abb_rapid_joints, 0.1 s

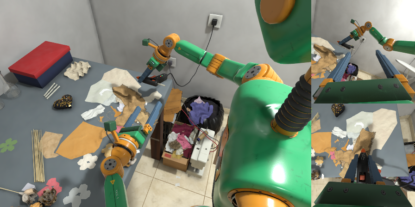R joints 40 51 -15 65 -117 74 2, 492 -372 128, 51 13 -85, -15 -96 -24, 29. L joints 52 24 -72 83 -32 37 -60, 368 -130 232, -2 -100 -2, -83 1 56, 80. Torso joints 788. Camera 189 269 728, 24 -63 -74, -94 -34 -1
T_ROB_R: MoveAbsJ [40.3,51.0,-15.3,65.3,-117.0,73.7,1.6], vmax, fine, tool0;
T_ROB_R: g_MoveTo 28.7;
T_ROB_L: MoveAbsJ [51.9,24.0,-71.7,82.9,-31.6,37.0,-60.1], vmax, fine, tool0;
T_ROB_L: g_MoveTo 79.6;
Set_torso [788.3];

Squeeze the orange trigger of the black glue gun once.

T_ROB_R: MoveAbsJ [37.0,48.7,-18.9,63.4,-126.1,62.6,2.5], vmax, fine, tool0;
T_ROB_R: g_MoveTo 19.6;
T_ROB_L: MoveAbsJ [51.9,24.0,-71.6,82.8,-31.5,37.1,-60.2], vmax, fine, tool0;
